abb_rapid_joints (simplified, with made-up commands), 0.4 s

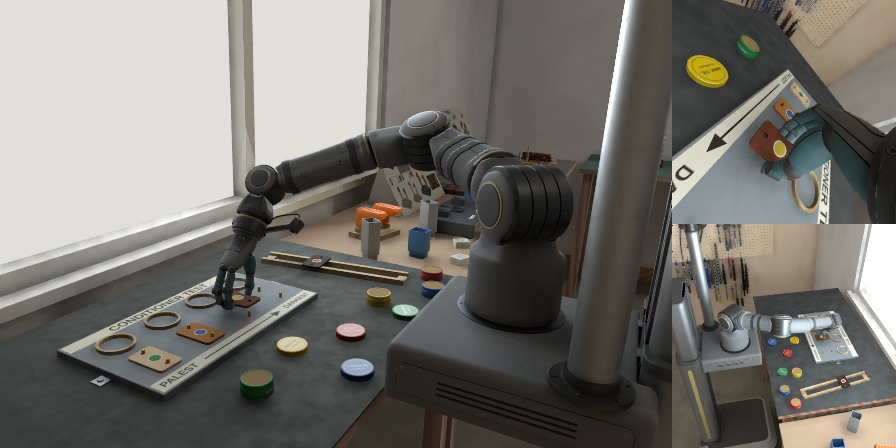R joints -134 -76 -114 80 -31 58 -81, 525 48 42, 0 0 -100, 0 100 0, 42, tips 13 11 105, 18 65 105, 4 66 106. Torso joints 554. Base. Camera -66 758 453, 46 -84 -28, -87 -49 2
MoveAbsJ [-133.8,-75.6,-114.2,79.7,-31.0,57.8,-81.0], v10, fine, tool0;
g_MoveTo 41.7;
Set_thumb [12.7,11.1,104.9];
Set_index [17.6,65.2,105.3];
Set_middle [3.5,65.6,105.7];
Set_torso [554.0];
Set_base [0.0,0.0,0.0];

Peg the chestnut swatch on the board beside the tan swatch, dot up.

MoveAbsJ [-134.3,-77.2,-115.2,79.6,-31.8,56.0,-81.1], v40, fine, tool0;
g_MoveTo 39.5;
Set_thumb [12.7,12.4,104.9];
Set_index [17.6,65.0,105.3];
Set_middle [3.5,64.8,105.6];
Set_base [0.1,-0.2,0.0];
